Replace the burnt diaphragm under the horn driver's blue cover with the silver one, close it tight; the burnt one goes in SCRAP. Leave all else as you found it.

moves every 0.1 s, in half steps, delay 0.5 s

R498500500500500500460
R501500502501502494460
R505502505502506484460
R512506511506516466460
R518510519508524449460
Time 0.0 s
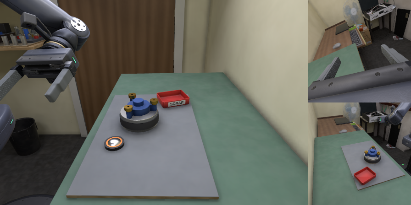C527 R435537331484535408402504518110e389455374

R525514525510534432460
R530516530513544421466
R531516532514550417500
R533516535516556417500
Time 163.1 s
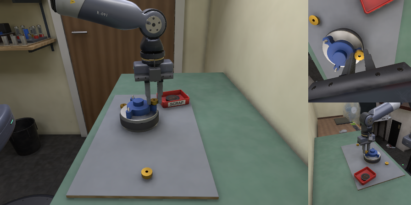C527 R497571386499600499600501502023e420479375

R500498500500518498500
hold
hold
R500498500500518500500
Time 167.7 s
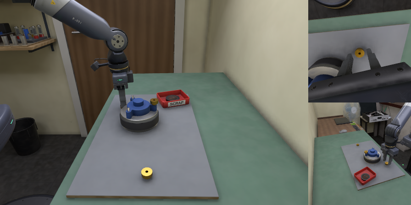C527 R468585411500600500484500599038e408470388

R499498498500500500474
hold
hold
hold
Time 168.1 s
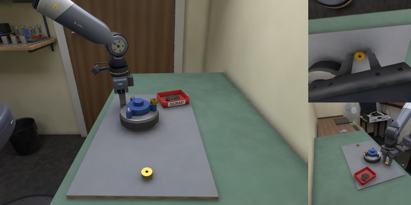C527 R468588411500600500484500599038e409472389

hold
hold
hold
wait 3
R500492500500498500500
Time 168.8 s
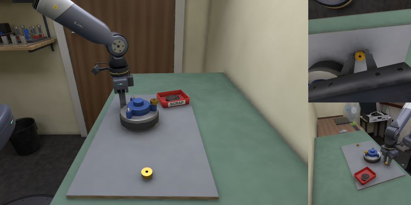C527 R468588411500600500484500599024e409472388

R500486500500494500500
R498474500500478500500
R499464498500460500500
R499454498500436500500
R501452496498416500500
R507454489498404500500
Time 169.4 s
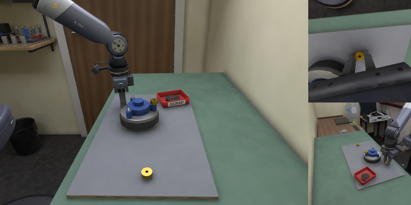C527 R468587411500600500483500599023e409472388

R510458484500396500500
R516462475500394500500
R522466470498394500500
R522468468498396500500
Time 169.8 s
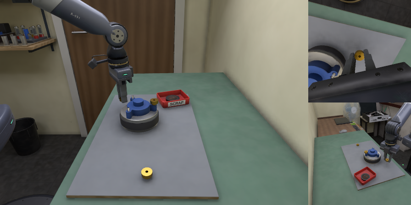C527 R468579411500600500447500585023e406469387

R522468468500394498500
R522474470500396498500
R521482472498400500500
R515494479498418500500
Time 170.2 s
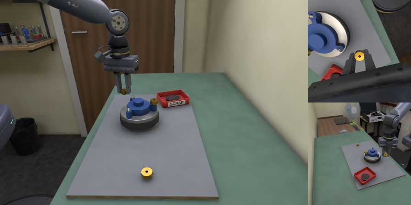C527 R471570407500600500403500523023e404466384

R510504486500438500500
R502512492500462500500
R501516496500482498500
R499510498
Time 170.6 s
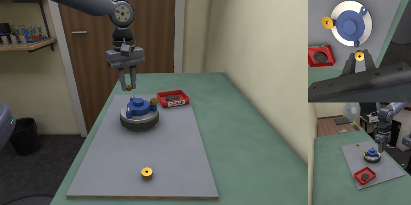C527 R476564400500600500415500448023e404465381

hold
R498498500500500500500
hold
hold
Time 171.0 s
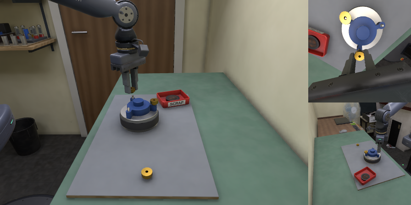C527 R478566398500600500442500418023e406467380

R498500500500496500500
R499502498500486500500
R500506498500464500500
R500508500498442500500
R498508500498434500500
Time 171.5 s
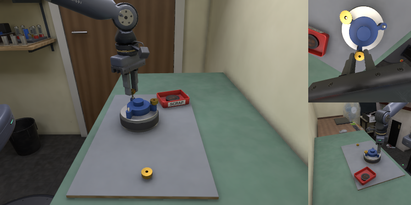C527 R478567398500600500443500418023e406467380

R498506500500438500500
R498508500500458500500
R496508499500480500500
R496504499500492500500
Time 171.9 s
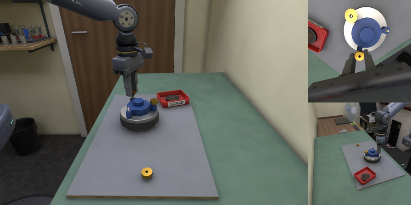C527 R478568398500600500461500408023e407467380

hold
hold
R496500499502530500500
R496500499502564500500
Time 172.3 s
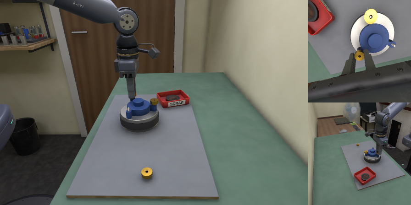C527 R479570398500600500498500400024e408468380

R496500499502588500500
R496500499502602500500
R496500499502606500500
R496500499502608500500
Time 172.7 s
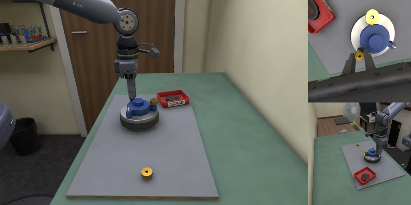C527 R479570398500600500497500400023e408468380

R496500499504610501500
R496500499504610499500
R496500499502606499500
R496500499502606500500
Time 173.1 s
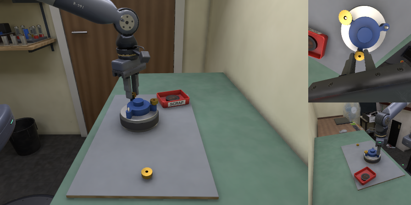C527 R479570398500600499436500423023e408468380

R496500499502608500500
R496500499502608500500
R496500499502606500500
R496500499502608500500
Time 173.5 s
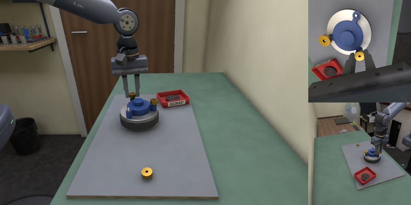C527 R479570398500600500400500494023e408468380

R496500499502608500500
R496500499502610500500
R496500499502606500500
R496500499504608501500
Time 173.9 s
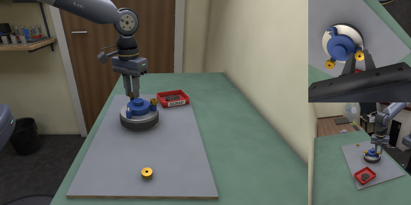C527 R479570398500600499433501574023e408468380

R496500499504608501500
R496500499502608500500
R496500499502608500500
R496500499502608500500
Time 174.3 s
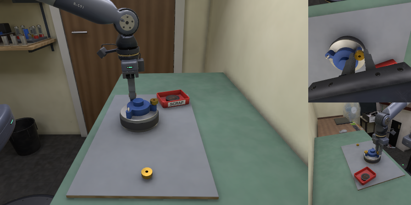C527 R479570398500600499497501600023e408468380

R496500499502610499500
R496500499502608499500
R496500499502606499500
R496500499502606499500
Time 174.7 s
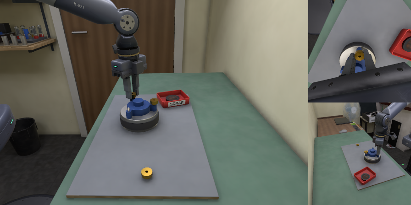C527 R479570398500600499569501572023e408468380

R496500499502608499500
R496500499502606500500
R496500499502596500500
R496500499502582500500
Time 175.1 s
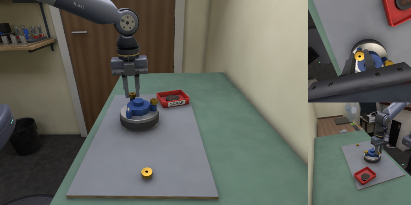C527 R479570398500600499600500500023e408468380

R496500499502550500500
hold
hold
hold
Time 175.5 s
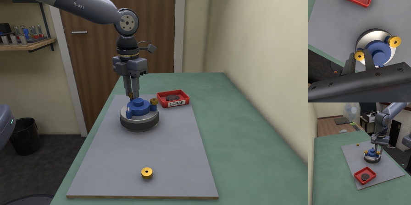C527 R479570398500600499571500429023e408468380

R496500499500496500512
R496500499500488500500
R496500499500464500500
R498498500500438500500
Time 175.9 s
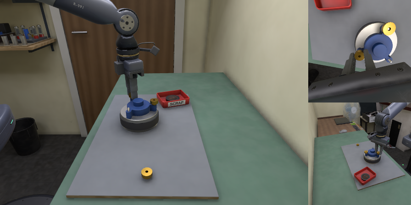C527 R479570398500600500547499412023e408468380

R499498498500418500500
R499498498500404500500
R498498500500396500500
R500498500500396500500
R500498498498398500500
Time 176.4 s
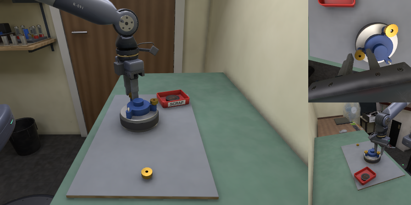C527 R478571398500600499558499419035e408468380

R499498498498398500500
R498498500500398500500
R498498500500398500500
R498500500500396500500
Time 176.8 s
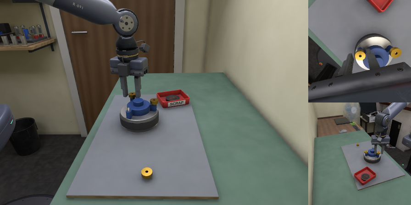C527 R478570398500600500597500475035e408468380

R498498500498396500500
R499498498498396500500
R499498498500396500500
R499500498500396500500
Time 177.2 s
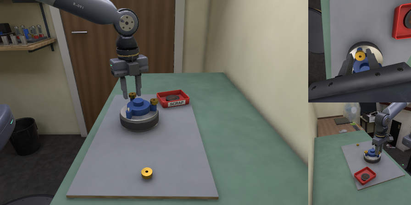C527 R478570398500600500581500559035e408468380

R498498500500396500500
R498498500498394500500
R498498500499396498500
R498498500500398500500
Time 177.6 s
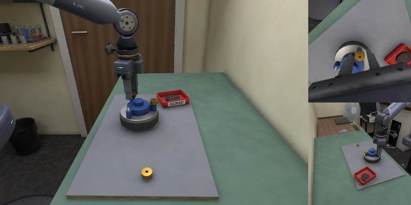C527 R478570398500600499525501597035e408468380

R499498498500396500500
R499500498498396500500
R498498500498396500500
R498498500500396500500
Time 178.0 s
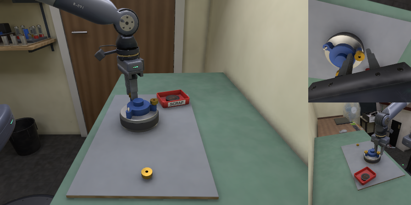C527 R478570398500600500448500585035e408468380

R498498500500400500500
R499498498499408498500
R499498498499422498476
R498498500500458500500
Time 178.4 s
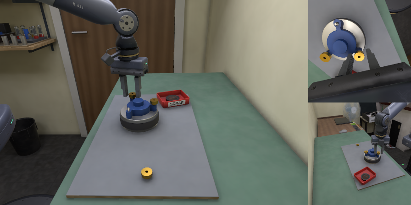C527 R478570398500600500403500524035e408468380

R500500500500496500500
R497500497500534500500
R497500497502564500500
R497500497502586500500
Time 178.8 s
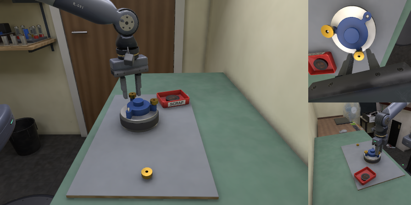C527 R478570398500600500413500451035e408468380

R497500497502600500500
R497500497502606500500
R497500497502606500500
R497500497501606502500
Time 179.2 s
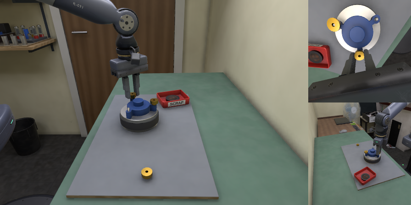C527 R479570398500600500414500449023e408468380

R495500497501608502500
R495500497501606502500
R494500499501608502500
R494500499501606502500
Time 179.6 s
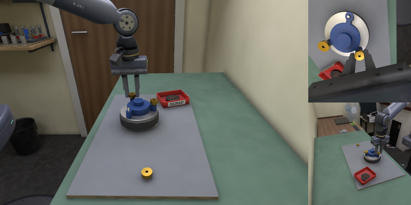C527 R479570398501600500401501511023e408468380

R494500499502608500500
R494500499502608500500
R494500499504606501500
R494500499504608501500
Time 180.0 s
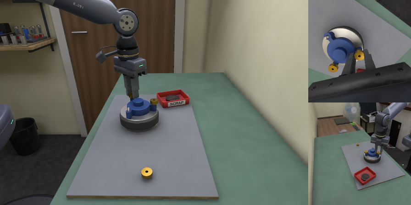C527 R479570398501600500439501579023e408468380

R494500499504606501500
R494500499504608501500
R496500499504606501500
R496500499502606500500
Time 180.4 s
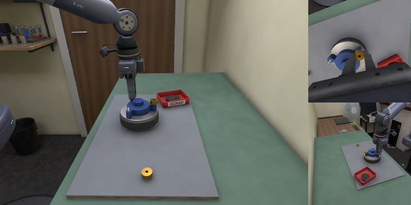C527 R479570398501600499513501599023e408468380

R496500499502608500500
R496500499502608500500
R496500499502606500500
R496500499502598500500
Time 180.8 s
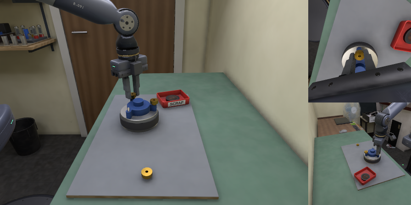C527 R479570398500600499580500560023e408468380

R496500499502580500500
R496500499502548500500
hold
hold
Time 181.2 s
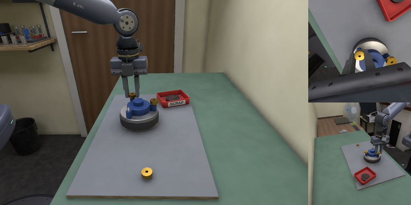C527 R479570398500600500599500485023e408468380

hold
R496500499500498502513
R496500499500490502500
R498500500500464500500
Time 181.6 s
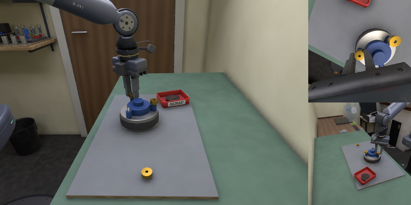C527 R478570398501600500575499434023e408468380

R498498500500436500500
R498498500500416500500
R500498500500404500500
R500498498500396500500
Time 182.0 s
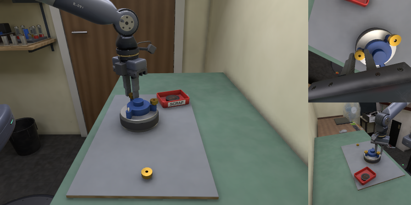C527 R478570398500600499575500434030e408468380

R499498498500394500500
R499498498500396500500
R498498500498394500500
R498500500498394500500
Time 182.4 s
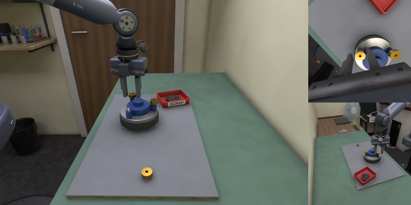C527 R478570398500600500598500480036e408468380

R498500500500396500500
R499498498500396500500
R499498498500396500500
R498498500500394500500
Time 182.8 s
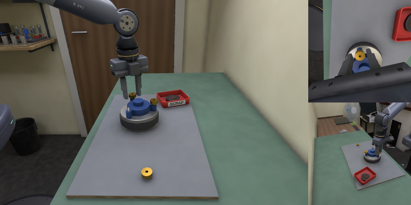C527 R478570398500600500583500556036e408468380

R500498500498394500500
R500498500499396498500
R498500500500396500500
R499498498500394500500
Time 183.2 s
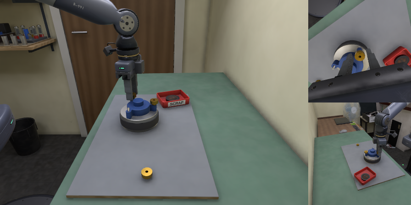C527 R478570398500600500518500598036e408468380

R499498498498396500500
R499498498498394500500
R498500500500396500500
R498498500500398500500
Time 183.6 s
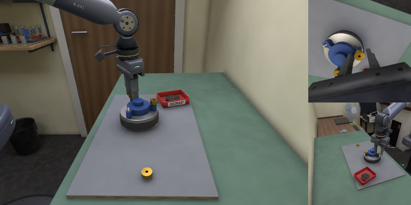C527 R478570398500600500441500581036e408468380

R499498498499398498500
R499498498499406498500
R498498500500422500476
R500498500500456500500
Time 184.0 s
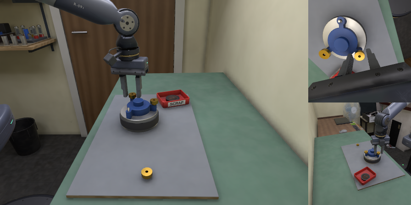C527 R479570398500600500401500514036e408468380

R500500500500494500500
R499500498500534500500
R499500498500564500500
R498500500502586500500
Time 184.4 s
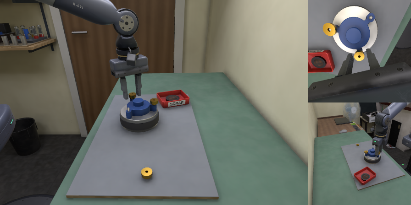C527 R478570398500600500416500445036e408468380

R498500500502600500500
R498500500502604500500
R498500500502604500500
R498500500502606500500
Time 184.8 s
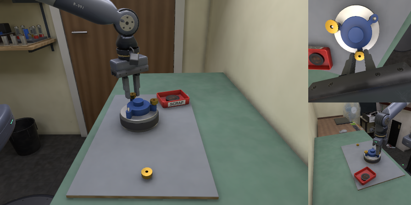C527 R479570398500600500414500450024e408468380

R499500498502606500500
R499500498502604500500
R498500500502604500500
R498500500502606500500
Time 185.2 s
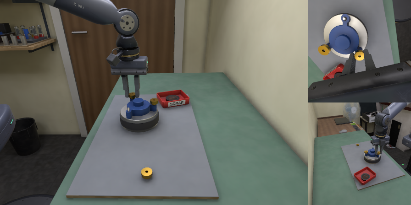C527 R479570398500600500402500521024e408468380

R498500500502604500500
R498500500502606499500
R498500500502606499500
R498500500504604499500
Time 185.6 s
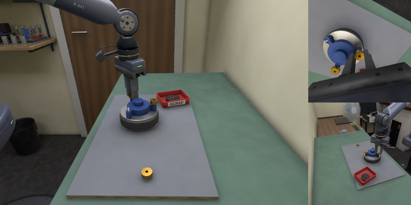C527 R479570398500600499457501590024e408468380

R498500500504604499500
R498500500502604500500
R498500500502606500500
R498500500502606499500
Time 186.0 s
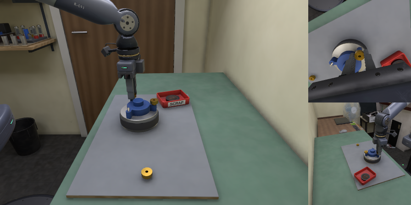C527 R479570398500600499524501597024e408468381

R498500500502606499500
R498500500502604499500
R498500500502604499500
R498500500502592499500
